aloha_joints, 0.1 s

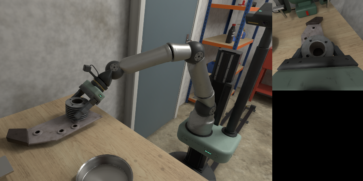R joints 18 25 -13 83 47 26 131, 706 -276 69, 80 -14 -58, -19 -98 -2, 85. Torso joints 288. Base. Camera 998 276 471, -68 -57 -46, -67 74 8
[0.306, 0.429, -0.223, 1.452, 0.819, 0.454, 2.282, 0.77, 0.288, 0.000, 0.000, 0.000]

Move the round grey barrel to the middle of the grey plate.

[0.226, 0.504, -0.340, 1.261, 0.679, 0.612, 2.479, 0.68, 0.288, 0.000, 0.000, 0.000]
